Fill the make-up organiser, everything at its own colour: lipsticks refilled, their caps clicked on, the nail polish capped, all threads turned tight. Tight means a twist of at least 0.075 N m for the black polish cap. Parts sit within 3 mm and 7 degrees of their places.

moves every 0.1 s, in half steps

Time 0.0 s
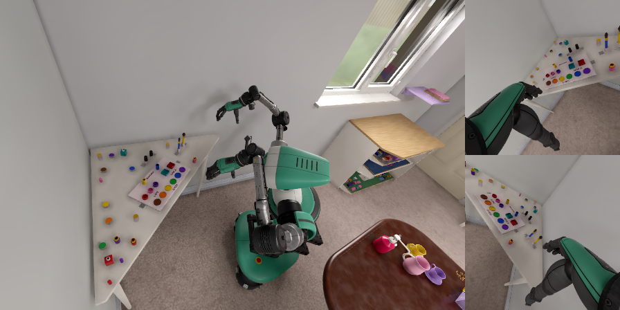C545 R533684497500600500400500496096t515488623i521606624m504606625r487607622l472604602e620684527 L526690399499600500600501504096t515512623i521394624m504394625r487393622l472396602e569672322

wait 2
Li501500500r500511501l500502501
Li502500500m501500500r500542494l502524507
Lm502500500r502564467l506554496
Li502500500r503553447l507562468
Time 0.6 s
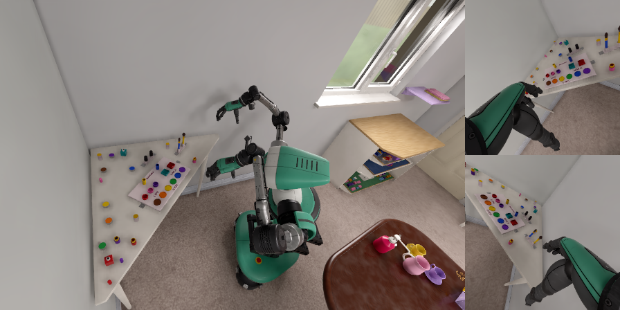C545 R533684497500600500400500496096t515488623i521606624m504606625r487607622l472604602e620684527 L526690399499600500600501504096t515512623i523395624m505394625r488435615l474421609e569672322

Lr502525452l504540454
Ll502514464
Lr500500493
Lr500500498l501500497
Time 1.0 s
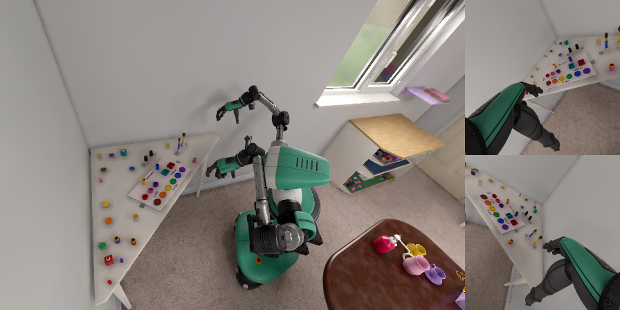C545 R533684497500600500400500496096t515488623i521606624m504606625r487607622l472604602e620684527 L526690399499600500600501504096t515512623i524395624m506394625r490460567l478462564e569672322

Ll501500498
Ri501500500r500489501l500498501 Lr500500499l501500498
Ri502500500m501500500r500458494l502476507
Rm502500500r502436467l506446496 Ll500500498
Rm502500500r503447447l507438468
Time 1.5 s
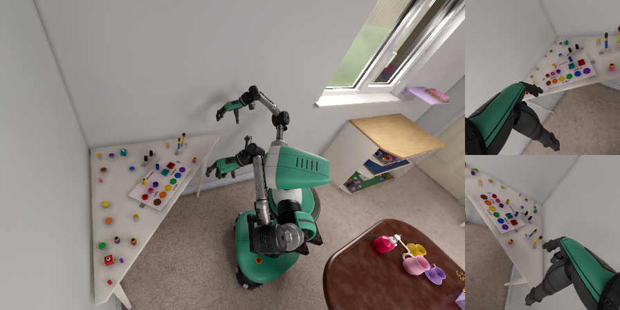C545 R533684497500600500400500496096t515488623i523605624m505606625r488565615l474579609e620684527 L526690399499600500600501504096t515512623i524395624m506394625r490460566l479462562e569672322

Ri501500500r502475452l504460454
Rl502486464 Ll500499499
hold
Rr500500498l501500497
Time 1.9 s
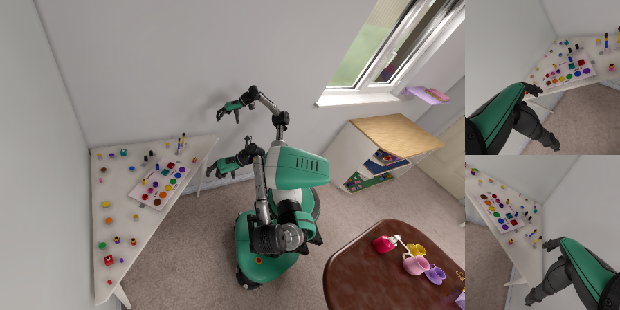C545 R533684497500600500400500496096t515488623i524605624m506606625r490540567l478538564e620684527 L526690399499600500600501504096t515512623i524395624m506394625r490460566l478461560e569672322

R502496500r500500499l501500498 L502496500
R504488501l501500498e502490500 L502488500e495498503
R504478499500500502500e506480501 L504478499500500502500e491494504
R504468499l500500498e508466502 L506468499e495486503
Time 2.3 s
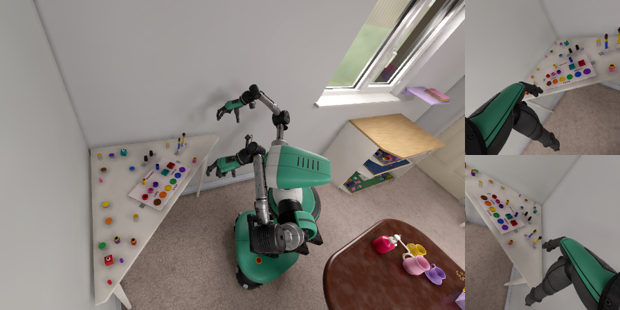C545 R533683497500600500400500496096t515488623i524605624m506606625r490540567l479538562e621682527 L526688399499600500600501504096t515512623i524395624m506394625r490460566l478461560e568672322

R504464499e510456502 L506462501e499476504
R504456501e512446501 L502456500e503466505
R504450501l500501499e515438499 L502452500e505462505
R502446500e515432495 L502446500e507460508
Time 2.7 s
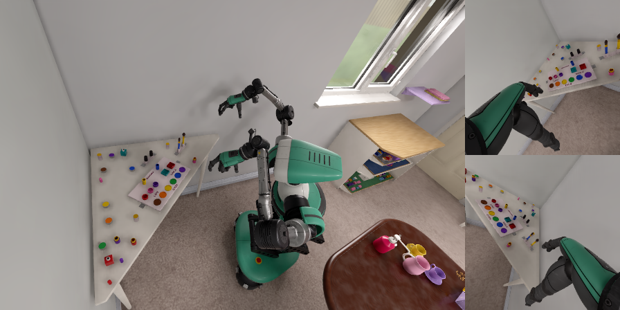C545 R534672497499600500400499496096t515488623i524605624m506606625r490540566l479538560e623670527 L527678399499600500600501504096t515512623i524395624m506394625r490460566l478461560e569665323

R500446500e513434495 L500446500e509460508
R500456500e513444499 L500456500e509462504
R500458500500500502500e513446499 L500458500e510464502
R500460500e513446499 L500460500e510464502
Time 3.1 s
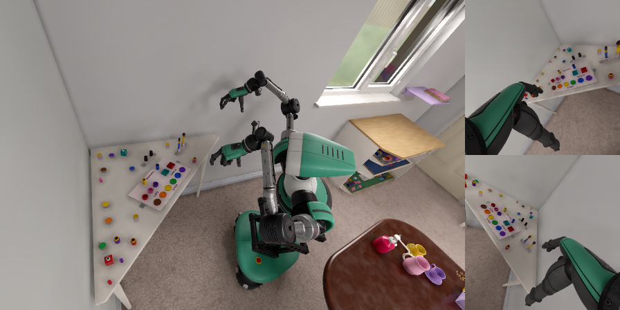C545 R534663497499600500400499496096t515488623i524605624m506606625r490540566l478539560e626657526 L527669399499600500600501504096t515512623i524395624m506394625r490460566l478461560e571656325

R502458500e513444499 L500460500e510464502
R500458500e511442498 L500458500e512460502
R500458500e511442498 L500458500e512460501
R500458500e509442498 L500458500e512460502
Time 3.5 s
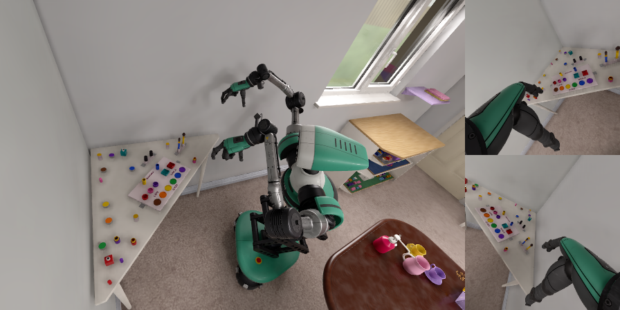C545 R534653497499600500400499496096t515488623i524605624m506606625r490540566l478539560e628645526 L527659399499600500600501504096t515512623i524395624m506394625r490460566l478461560e573648326

R500456500e509442496 L500456500e512460502
R500458500e509444496 L500456500e512462502
R500460500e507448497 L498460500e510464502
R498460500e507448497 L500462500e510464502
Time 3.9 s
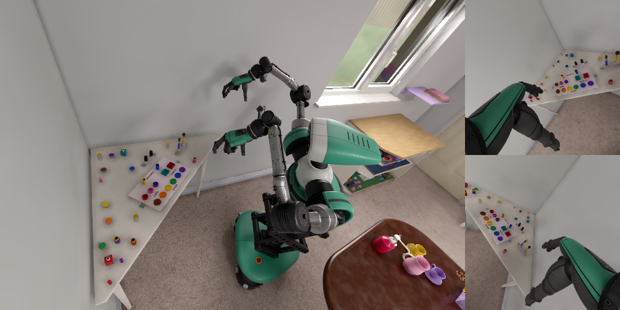C545 R534644497499600500400499496096t515488623i524605624m506606625r490540566l478539560e630633525 L527650399499600500600501504096t515512623i524395624m506394625r490460566l478461560e575639327

R498458500502500500500e505446495 L500458500e509464504
R500458500e505448495 L500458500e509466504
R500460500e507452497 L500460500e507466504
R500462500e506452499 L500462500e508466502
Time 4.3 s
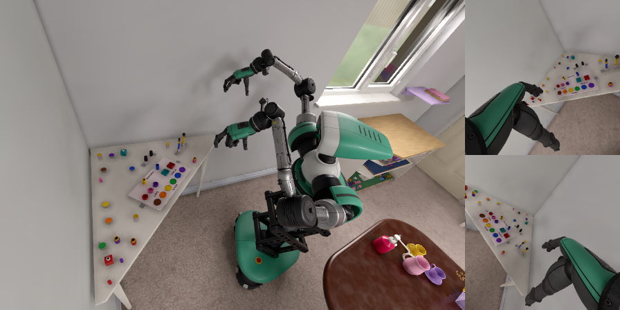C545 R534635497499600500400499496096t515488623i524605624m506606625r490540566l478539560e631622524 L527641399499600500600501504096t515512623i524395624m506394625r490460566l478461560e577632328

R500460500e505448497 L498460500e508464502
R500458500e505448497 L498458500e507464504
R500458500e503448496 L498458500e507464504
R498456500e503448496 L500456500e507462506
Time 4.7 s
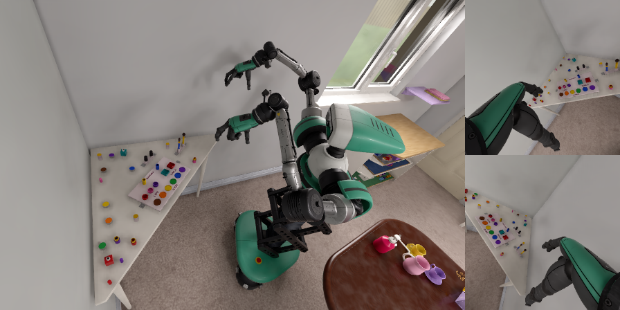C545 R534627497499600500400499496096t515488623i524605624m506606625r490540566l478539560e633611523 L527633399499600500600501504096t515512623i524395624m506394625r490460566l478461560e578624329

R498458500e503450496 L500458500e507464506
R498460500e501452496 L498460500e505466505
R500460500e501454496 L498460500e505468505
R500460500e501454496 L500462500e503470505
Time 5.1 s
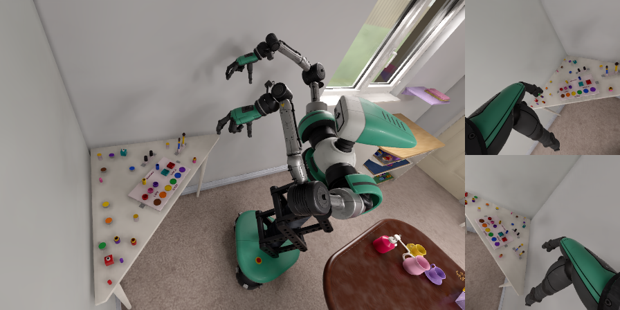C545 R533618497499600500400499496096t515488623i524605624m506606625r490540566l478539560e633601523 L526624399499600500600501504096t515512623i524395624m506394625r490460566l478461560e580617330

R498462500500500498500e500456498 L500462500500500498500e503470505
R498462500e498454498 L500462500e503470507
R498462500e500456500 L498462500e501472506
R500468500e504460503 L498470500e501476504
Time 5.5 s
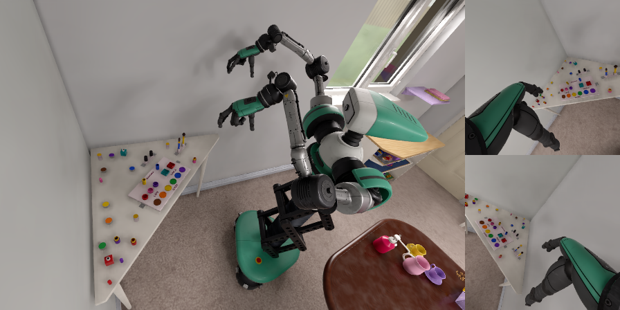C545 R533610497500600501400500496096t515488623i524605624m506606625r490540566l478539560e633591522 L526616399499600500600501504096t515512623i524395624m506394625r490460566l478461560e580610332

R500476500e504468503 L498478500e500482502
R500486500e502482502 L500486500e497496505
R498496500 L500494500e494508509
Le497506505
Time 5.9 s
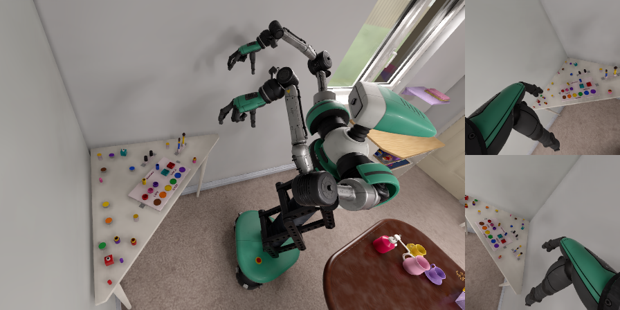C545 R533607497500600500400500496096t515488623i524605624m506606625r490540566l478539560e633586523 L526613399499600500600501504096t515512623i524395624m506394625r490460566l478461560e580609333

hold
hold
hold
hold
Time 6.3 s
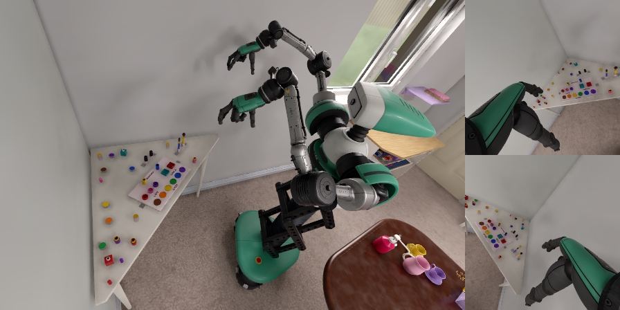C545 R533607497500600500400500496096t515488623i524605624m506606625r490540566l478539560e633587523 L526613399499600500600501504096t515512623i524395624m506394625r490460566l478461560e579609333

L498504500
L489528496500496502500
L478566489498492502500
L473608482495490503500
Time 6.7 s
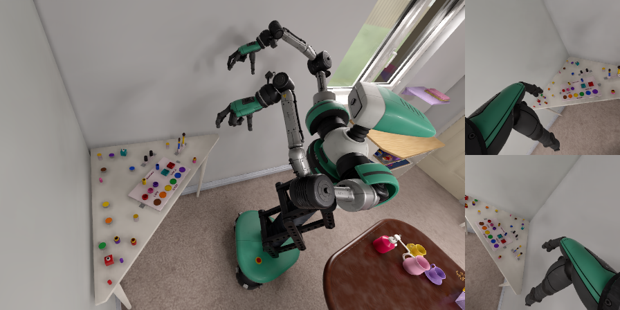C545 R533607497500600500400500496096t515488623i524605624m506606625r490540566l478539560e633587523 L524620398499600499600501506096t515512623i524395624m506394625r490460566l478461560e579613331

L476644479493490505500
L486674479493490505500
L506692481493494505500
L533702487
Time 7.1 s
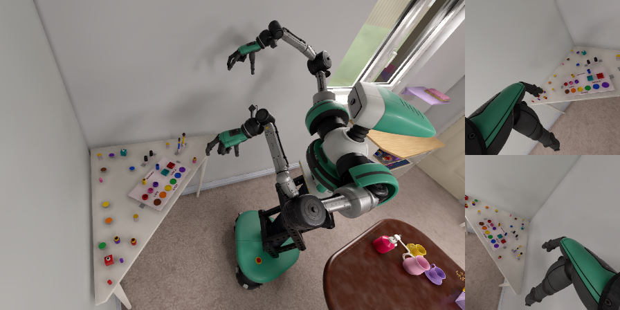C545 R533607497500600500400500496096t515488623i524605624m506606625r490540566l478539560e633587523 L521655394496600494599505512096t515512623i524395624m506394625r490460566l478461560e580631324

L559700492498502500500
L582686497502506498500
L596660502505510497500
L597628506508510493500
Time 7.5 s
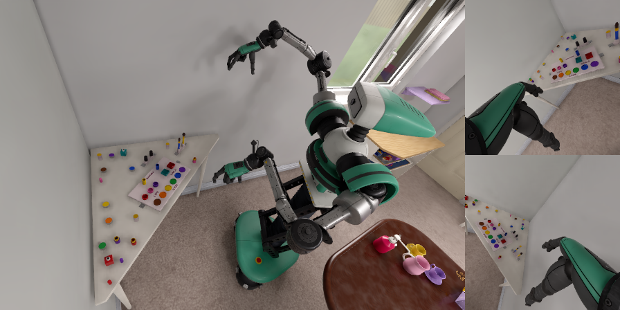C545 R533607497500600500400500496096t515488623i524605624m506606625r490540566l478539560e633587523 L537694393496600495600504508096t515512623i524395624m506394625r490460566l478461560e589650315

L584594508508508493500
L562560505507506495500
L536530504
hold
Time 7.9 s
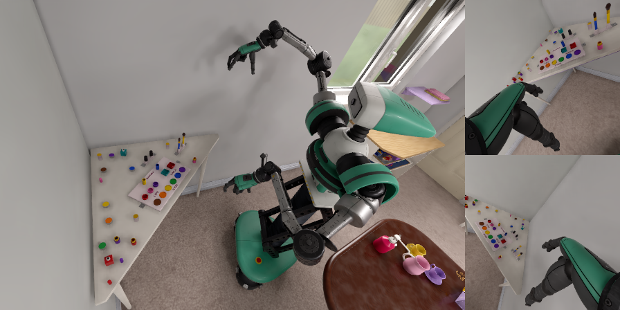C545 R533607497500600500400500496096t515488623i524605624m506606625r490540566l478539560e633587523 L551708394499600500600501503096t515512623i524395624m506394625r490460566l478461560e595658311

hold
hold
hold
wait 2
L500498500
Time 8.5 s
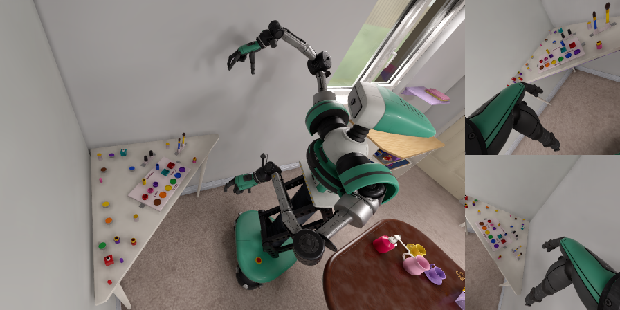C545 R533607497500600500400500496096t515488623i524605624m506606625r490540566l478539560e633587522 L551709394500600500600500503096t515512623i524395624m506394625r490460566l478461560e595658311

hold
L500498500
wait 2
R502500502
R504506511498500500500
R507514526
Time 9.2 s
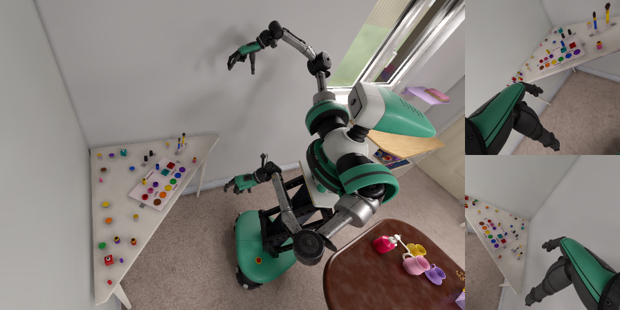C545 R533608498500600500400500496096t515488623i524605624m506606625r490540566l478539560e633587523 L551708394500600500600500503096t515512623i524395624m506394625r490460566l478461560e595658311

R510526541498500498500
R514538552497500495500
R517552557495498495500
R519566557495494493500
